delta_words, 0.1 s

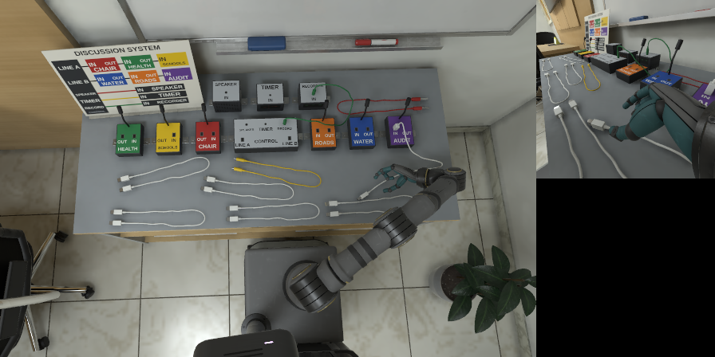R 396 1225 274, -64 67 -39, -52 0 85, 24, tips 13 15 105, 13 67 105, 5 37 62. Base. Camera 1280, 2 97 23, 100 -2 0

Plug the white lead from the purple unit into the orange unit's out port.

R left 2 down 8 near 1 tipaway 0 close 3t500503499i500494499m500500500 B500500500
